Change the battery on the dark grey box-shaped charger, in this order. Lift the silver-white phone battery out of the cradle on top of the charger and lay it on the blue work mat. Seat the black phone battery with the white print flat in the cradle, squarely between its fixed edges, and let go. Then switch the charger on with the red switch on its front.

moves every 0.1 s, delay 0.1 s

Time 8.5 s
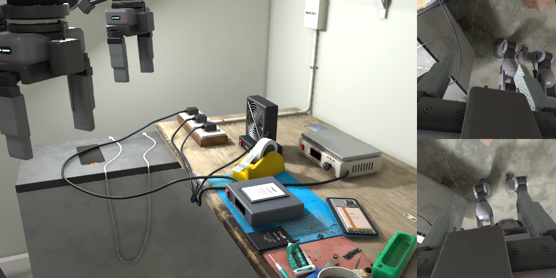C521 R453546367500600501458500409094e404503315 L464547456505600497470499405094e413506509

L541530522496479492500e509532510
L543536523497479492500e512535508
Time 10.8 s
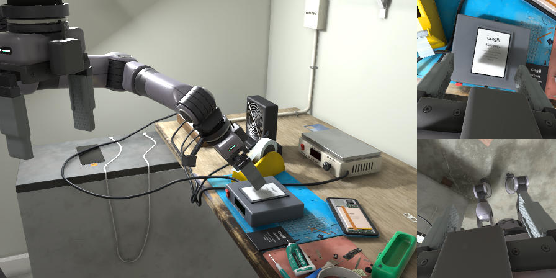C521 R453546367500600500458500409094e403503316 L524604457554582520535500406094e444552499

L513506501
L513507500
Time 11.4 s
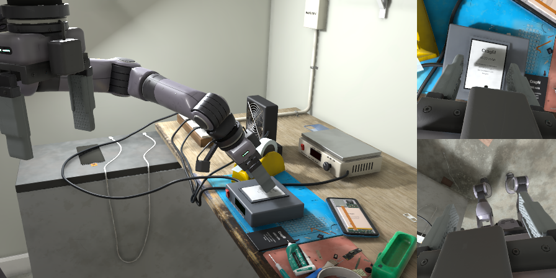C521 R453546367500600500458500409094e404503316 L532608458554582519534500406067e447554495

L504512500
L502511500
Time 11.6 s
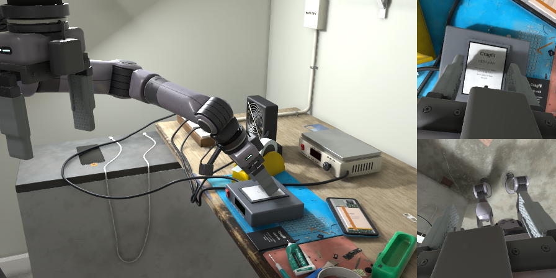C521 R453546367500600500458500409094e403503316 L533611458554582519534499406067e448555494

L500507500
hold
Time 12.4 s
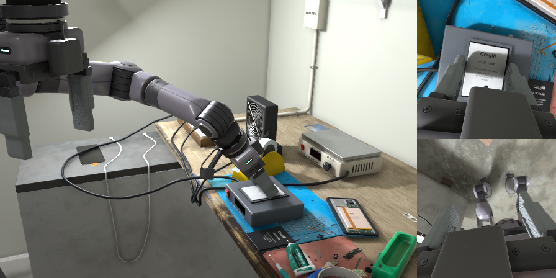C521 R453546367500600500458500409094e404503316 L533612458554582520534501406063e448556493

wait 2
L501504496e502498498
L502504494
L502504493
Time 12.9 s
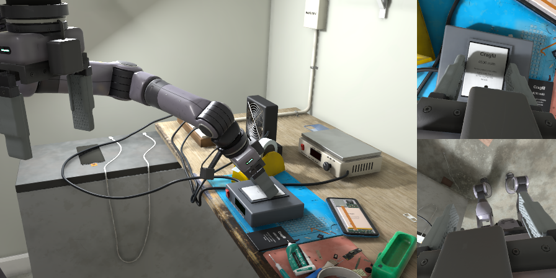C521 R453546367500600500458500409094e404503316 L533612458554582520534501406063e449556493

L501504495
L501505496498500500500
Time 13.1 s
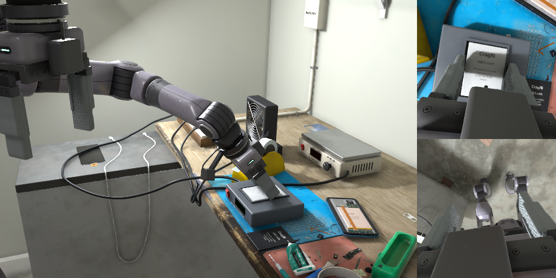C521 R453546367500600500458500409094e404503316 L534612457554582520534501406063e449555492

L500505497
L500506499498501500500
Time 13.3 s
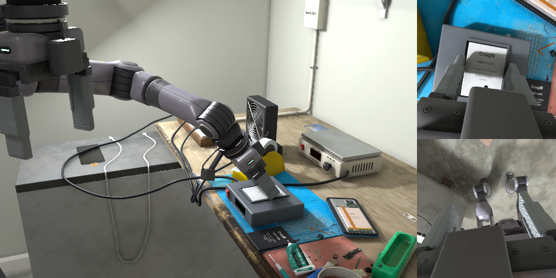C521 R452546367500600500458500409094e404503315 L534612457554582520535500406064e449556493

L499507500
hold
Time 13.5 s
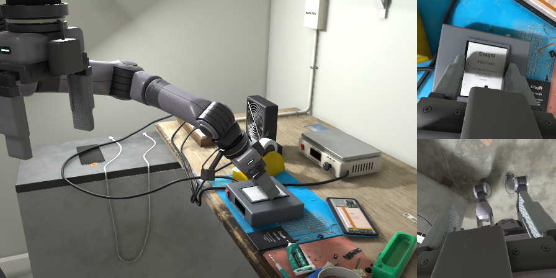C521 R453546367500600500458500409094e404503315 L534612457554582519534499406063e449555493

L500507500499500500497
L500507500499500501496
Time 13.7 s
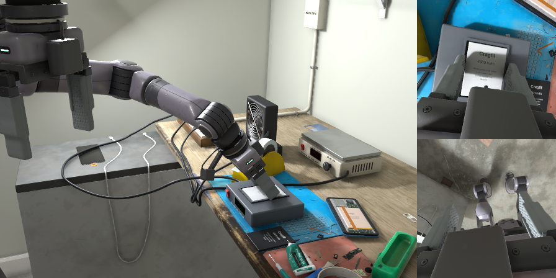C521 R452546367500600501458501409094e404503315 L534612457555582519534499406063e449555493

L500507500499500501500
hold
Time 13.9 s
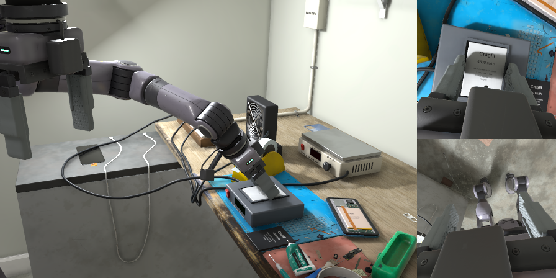C521 R452546367500600501458501409094e404503315 L534612457555582519534499406063e449555493

hold
hold
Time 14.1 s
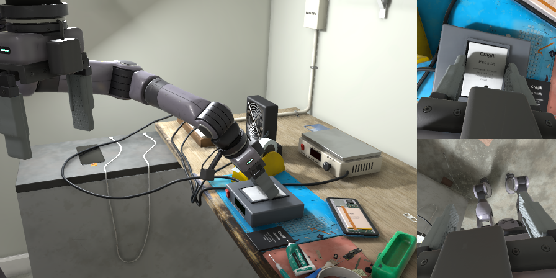C521 R452546367500600500458501409094e404503315 L534612457555582519534499406061e448555493

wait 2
L500505499502500502500
L500504499505500503500
L499503500507501503500
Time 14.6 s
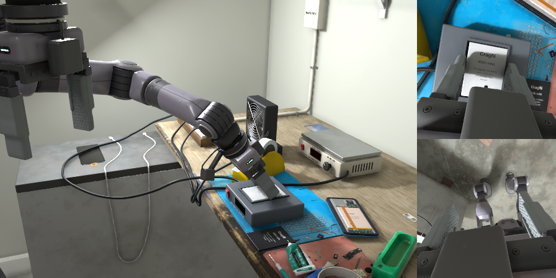C521 R452546367500600500458500409094e404503315 L534612457554582520535500406061e449556493

L498503502506501503500
L498503504504500502500
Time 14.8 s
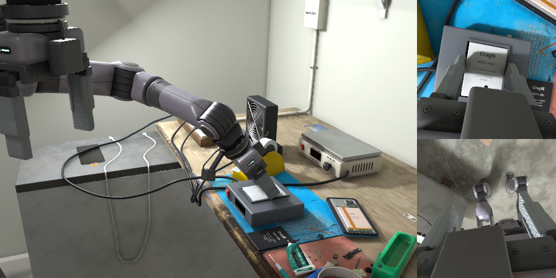C521 R453546367500600500458500409094e404503316 L534611457553582523534504406061e450556491

L498504506503500502500
L497504507
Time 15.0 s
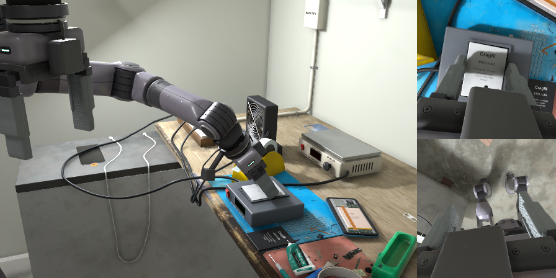C521 R453546367500600500458500409094e404503316 L533611458552582525534507406061e450556491

L497504508501500501500
L497507507499500500500
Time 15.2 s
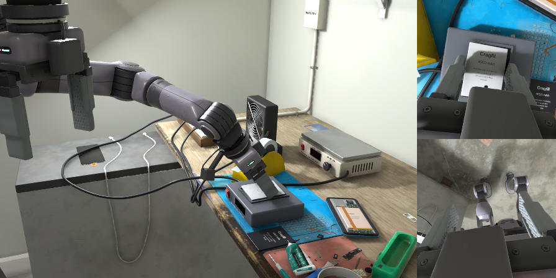C521 R453546367500600500458500409094e404503316 L533611458552582526534508406061e450556492

L498509505498500500500
L499501503499500500496
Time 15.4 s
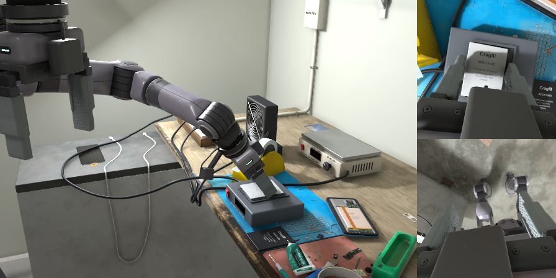C521 R453546367500600500458500409094e404503316 L533612459552581525534507406062e449555493

L499493502499500501508
L500484501497500500500
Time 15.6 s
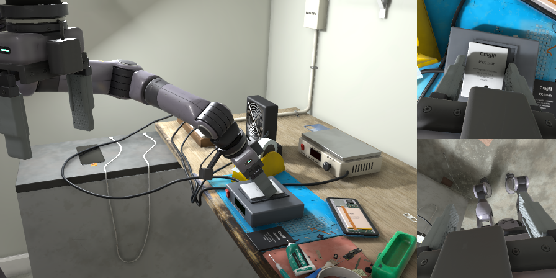C521 R453546367500600501458501409094e404503316 L532612460553582524534506406062e448555493

L500480499495500499500
L499487500
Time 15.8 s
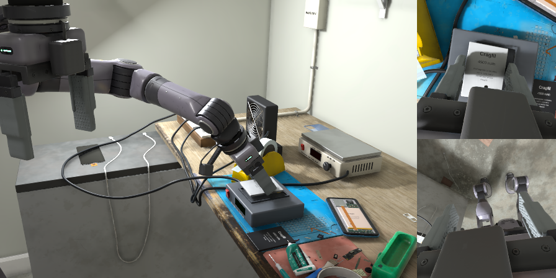C521 R453546367500600500458500409094e404503316 L532609460552582522534504406061e448554494

L500496500499500499500
hold
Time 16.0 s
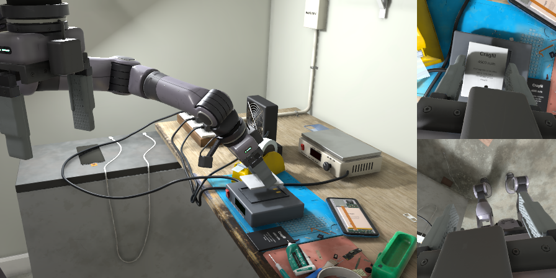C521 R453546367500600500458500409094e404503316 L532606460553582520534501406062e447553495

L500500500
hold
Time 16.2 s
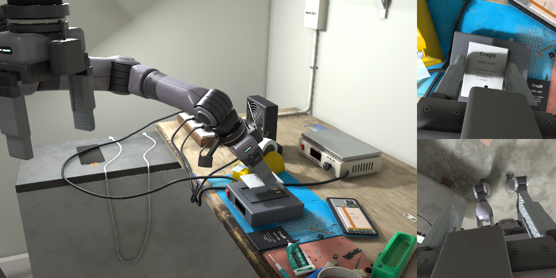C521 R453546367500600500458500409094e404503316 L532606460554582520534501406062e447553496

hold
L512500507500501500490
L524500514499502500500
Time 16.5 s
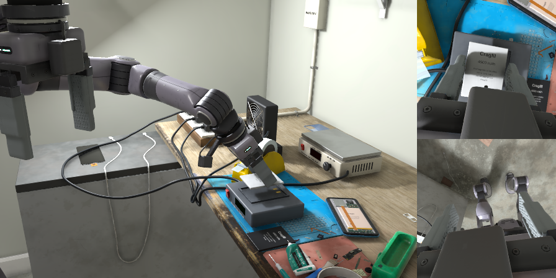C521 R453546367500600500458500409094e404503316 L532606460554582520534501406062e447553496

L535499520499504500500
L540499522499505499500
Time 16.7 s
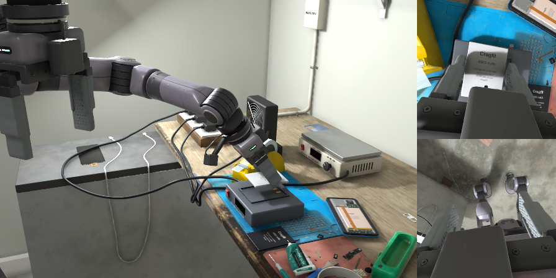C521 R453546367500600500458500409094e404503316 L537606463553582519533501405062e448553494

L543500524500504498500
L542505524
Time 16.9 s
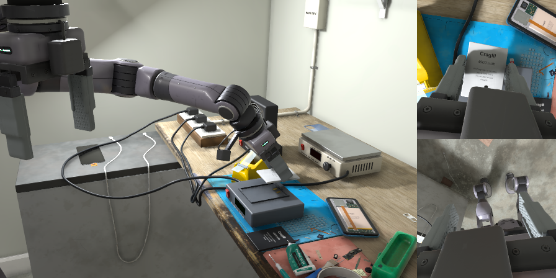C521 R453546367500600500458500409094e404503316 L545606468554583516529500404061e450554491

L529518517500501499500
L514532509
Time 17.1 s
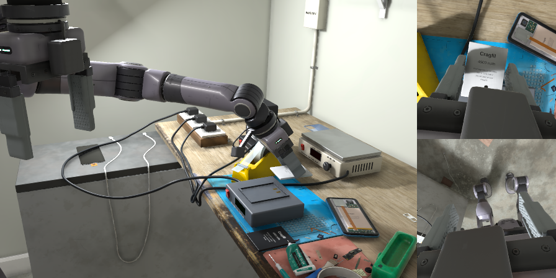C521 R453546367500600500458500409094e404503315 L554607473555582515527500404061e454555486

L504535503
L501529500e503508490
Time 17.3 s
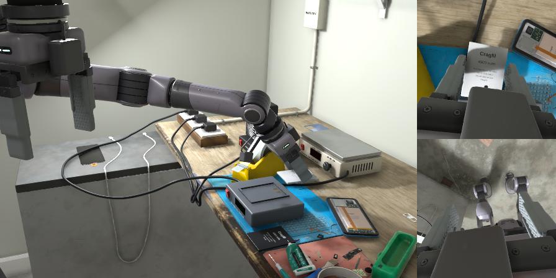C521 R453546367500600500458500409094e404503315 L557613475555582515527499404061e456558482

L500520500
L499513500500500500510
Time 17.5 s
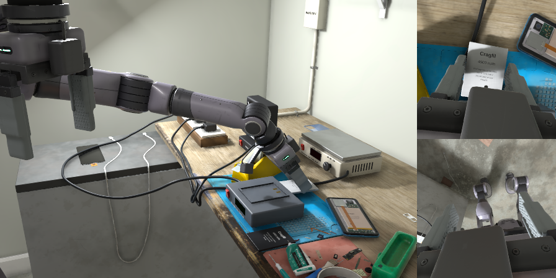C521 R453546367500600500458500409094e404503315 L557620475555582515527500404061e457560479

L499507500500500500507
hold
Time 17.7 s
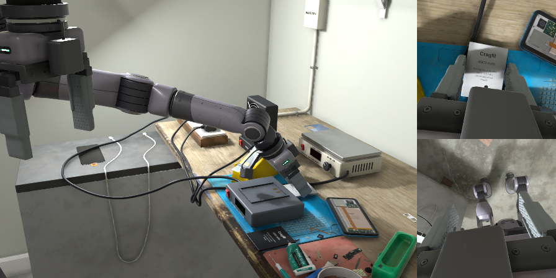C521 R452546367500600500458501409094e404503315 L557622475556582515527500404061e457560479

hold
hold
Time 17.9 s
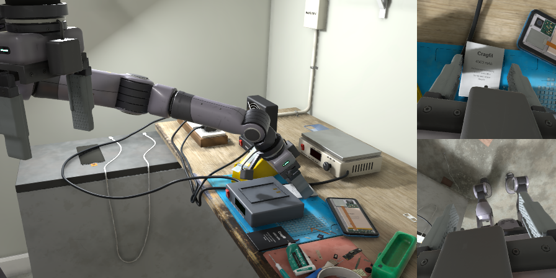C521 R452546367500600501458501409094e404503315 L557622474556581515526500404070e457561478

hold
hold
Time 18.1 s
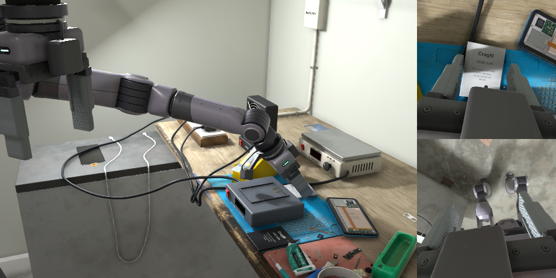C521 R452546367500600501458501409094e404503315 L557622474556581515526500404068e457561478

hold
hold
L499489502
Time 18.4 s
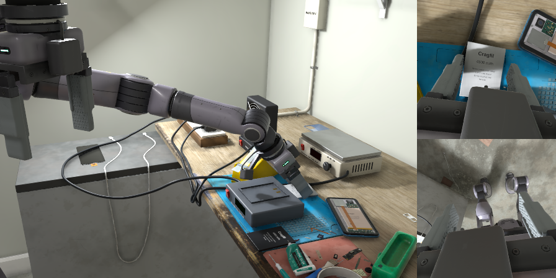C521 R452546367500600501458501409094e404503315 L557622474556581515526500404067e457561478

L497472500499498502500
L492461487496491502500
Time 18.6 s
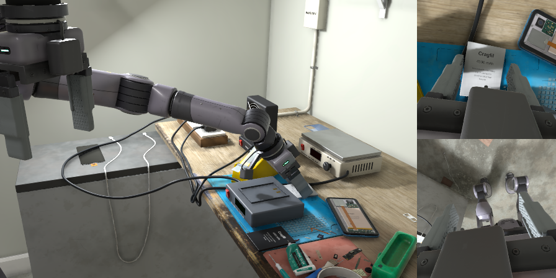C521 R453546367500600501458500409094e404503315 L557621475555582516527500404068e457560479

L485466472492482504526
L481482463488471507500
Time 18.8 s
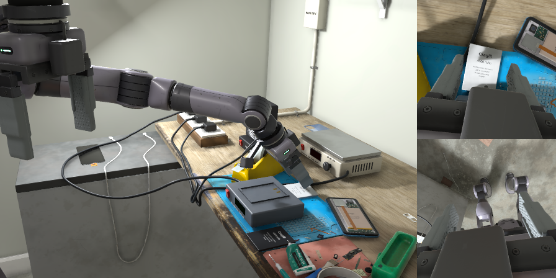C521 R453546367500600500458500409094e404503315 L556612473553583517532499405068e456557481

L479497460484461509500
L478504458483456510500
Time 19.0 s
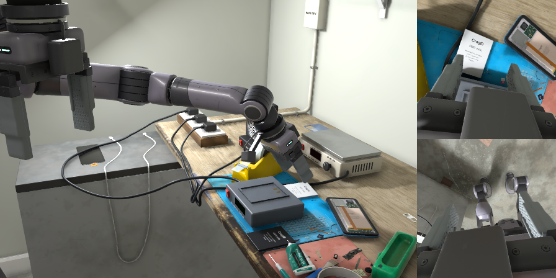C521 R453546367500600500458500409094e404503315 L552608466547586520549493413068e458556479

L478505458483455510500e514498462
L478505458483455510500
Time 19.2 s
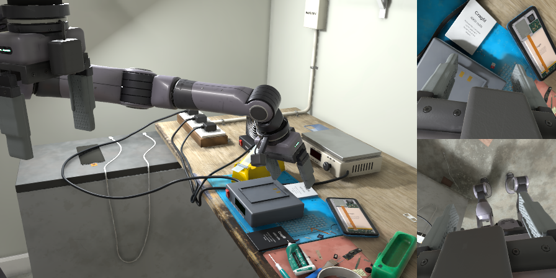C521 R453546367500600500458500409094e404503316 L548608457534591522574488434094e461556472

L478504459483455509500
L478504458483456509500
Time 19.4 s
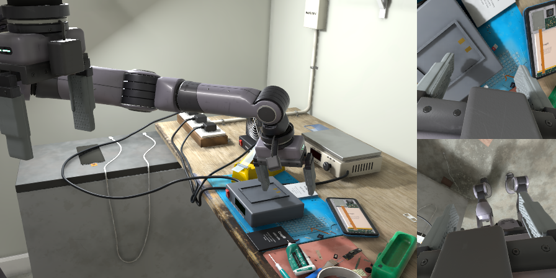C521 R453546367500600500458500409094e404503316 L543609448522596520592487463094e464555464

L479504459483457509500
L480504461486464508500
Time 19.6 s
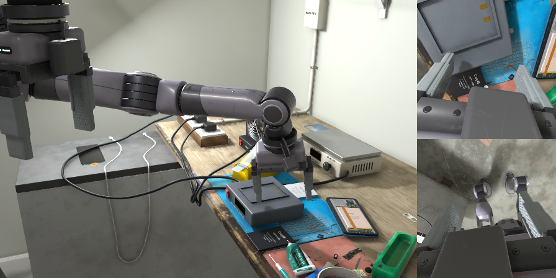C521 R453546367500600500458500409094e404503316 L539610439511599513599490495094e465556458

L482504466490474506500
L489503480494486503500
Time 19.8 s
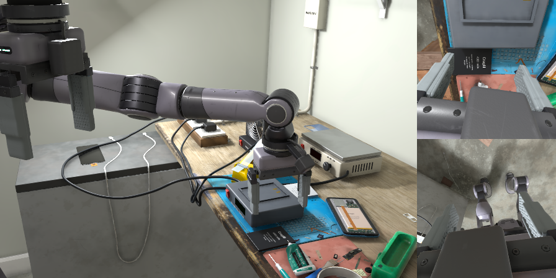C521 R453546367500600500458500409094e404503316 L534611429501600503596498528094e465557454

L495501493
L499500500
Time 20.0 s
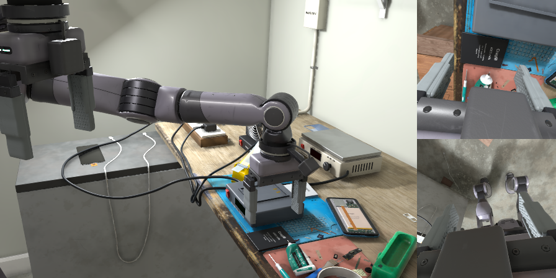C521 R453546367500600500458500409094e404503316 L532611426500600500594500535094e465558455

hold
hold
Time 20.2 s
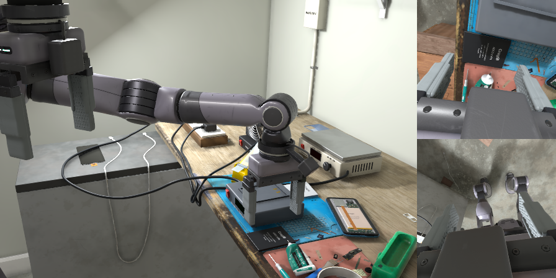C521 R453546367500600500458500409094e404503316 L532611426500600499594500535094e465558455

hold
L499517499500501500500
L498533499501502500500
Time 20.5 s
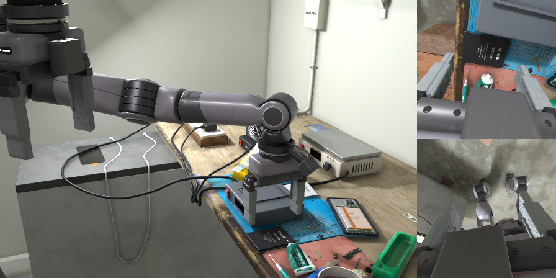C521 R453546367500600500458500409094e404503316 L532611426500600499594500535094e465558455

L498535500
L500525500
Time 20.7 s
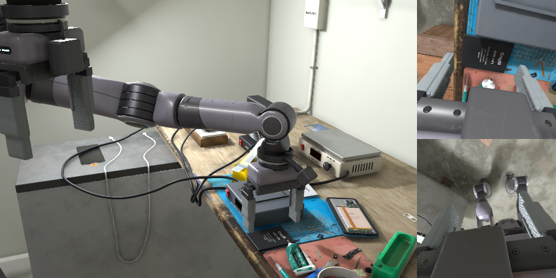C521 R453546367500600500458500409094e404503316 L531618425500600500594501534094e465561453

L500512500
hold
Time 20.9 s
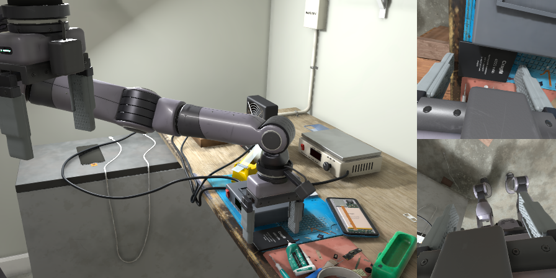C521 R453546367500600500458500409094e404503316 L531623425499600500594500533094e464563452

L500500501
L500500500500500500497
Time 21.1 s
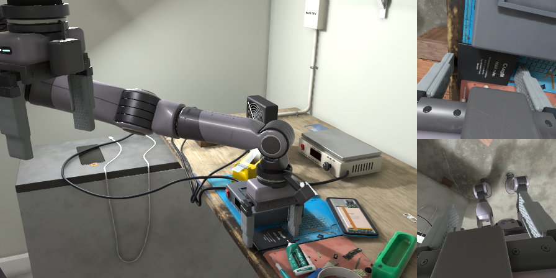C521 R453546367500600500458500409094e404503316 L531624425500600500594500533094e464563452

L500500500500500500497
hold
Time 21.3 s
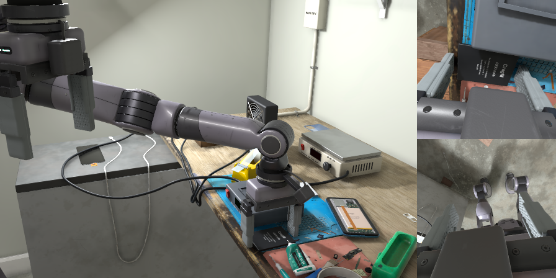C521 R453546367500600500458500409094e404503316 L531624425499600500594500533094e464563452

L500500500500500500497
L500500500500500500497
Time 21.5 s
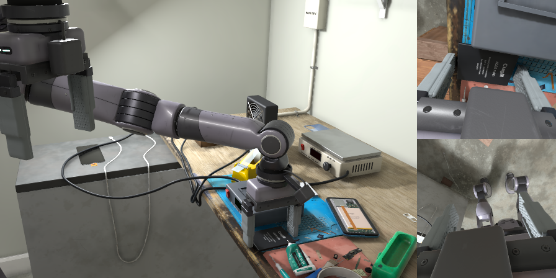C521 R453546367500600500458500409094e404503316 L531624425500600500594500533091e464563452

L500500500500500500497
L500500500500500500497
